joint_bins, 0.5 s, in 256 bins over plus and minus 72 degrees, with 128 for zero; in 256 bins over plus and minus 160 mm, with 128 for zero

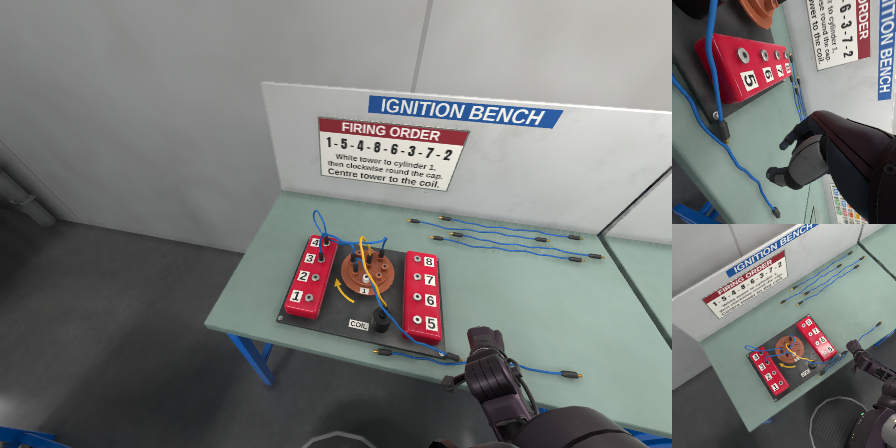R joints -37 20 16 128 -14 -65 15, 251 -393 941, -14 -49 -86, 95 -31 2, 16, tips 13 19 105, 13 60 106, 6 36 62, -8 34 55, -18 33 50. Torso joints 846. Base. Camera 128 -21 1569, 68 -15 -71, -22 -98 0

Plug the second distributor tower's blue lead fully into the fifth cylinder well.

122 132 138 120 139 137 130 51 128 128 128 128 128 128 128 128 128 128 128 128 128 128 128 128 128 128 128
